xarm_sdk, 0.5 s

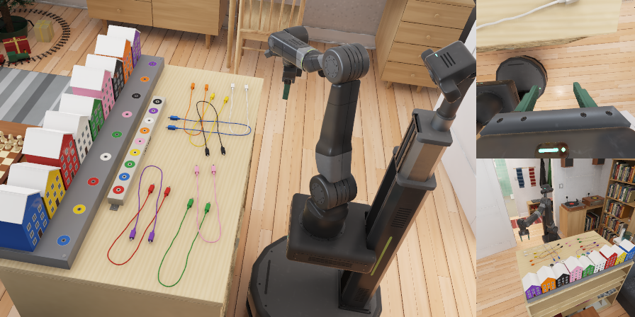R 257 -403 919, 0 0 -100, 1 -100 0, 70. Base. Camera 299 1066 1962, 6 -71 -70, -99 -15 7
arm.set_servo_cartesian([257.0, -402.9, 918.8, 179.7, 0.1, 0.3])
arm.set_gripper_position(540)
base.move(0.0, 0.0, 0.0)

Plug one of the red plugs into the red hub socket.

arm.set_servo_cartesian([304.3, -325.2, 992.0, 175.1, 1.4, 10.4])
arm.set_gripper_position(184)
base.move(-0.1, 0.0, 0.0)
